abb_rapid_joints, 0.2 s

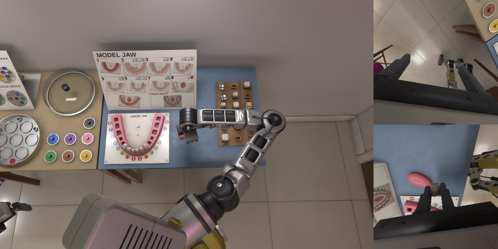R joints 62 77 -62 131 -94 95 -15, 318 -293 115, 0 0 -100, -92 38 0, 21. L joints -24 125 26 97 121 -84 21, 414 375 259, 0 0 -100, 0 -100 0, 110. Torso joints 420. Base. Camera 60 -99 1207, 26 -19 -95, -61 -79 -1
T_ROB_R: MoveAbsJ [62.1,77.0,-62.0,131.4,-94.2,94.8,-14.6], vmax, fine, tool0;
T_ROB_R: g_MoveTo 21.1;
T_ROB_L: MoveAbsJ [-24.0,124.9,25.8,97.4,121.0,-83.8,20.8], vmax, fine, tool0;
T_ROB_L: g_MoveTo 110.0;
Set_torso [420.0];
Set_base [0.0,0.0,0.0];

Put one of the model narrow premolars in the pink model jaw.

T_ROB_R: MoveAbsJ [66.1,62.5,-64.2,125.4,-96.5,99.7,-30.3], vmax, fine, tool0;
T_ROB_R: g_MoveTo 0.0;
T_ROB_L: MoveAbsJ [-23.9,125.0,25.9,97.2,121.2,-84.1,20.7], vmax, fine, tool0;
Set_torso [418.1];
Set_base [-0.2,0.0,0.0];
